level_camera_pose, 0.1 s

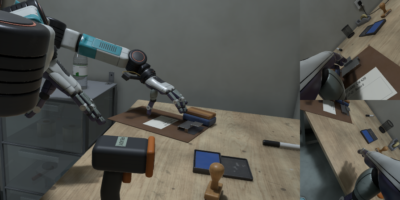R -197 234 645, -24 97 -6, 94 25 23, 93, tips 15 -10 122, 27 140 92, 4 150 97, -18 142 92, -38 121 81. L 77 320 1013, 21 97 -13, -82 25 52, 93, tips 14 22 117, 21 -116 113, 4 -117 116, -12 -115 114, -29 -112 91. Camera 359, 2 26 96, 100 -7 0
R451559411476597494594525523093t500500500i500500500m500500500r500500500l500500500 L519580503521597487418525552093t500500500i500500500m500500500r500500500l500500500

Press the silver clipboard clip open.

R451558411l500499500 L521581502520597487418523552093t501503498i500497497m500497498r500495497l500496497
